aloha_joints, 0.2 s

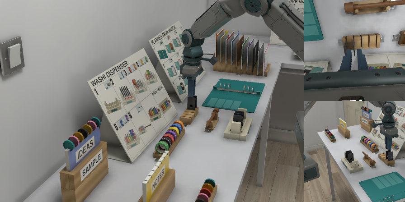R joints 1 43 -34 94 29 52 -36, 558 -228 879, 0 0 -100, 18 98 0, 13. Torso joints 483. Camera 428 1382 1515, 16 -91 -38, -98 -17 -1
[0.020, 0.743, -0.596, 1.648, 0.506, 0.908, -0.626, 0.12, 0.483]

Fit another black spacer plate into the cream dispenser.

[0.021, 0.745, -0.594, 1.651, 0.508, 0.903, -0.627, 0.12, 0.483]
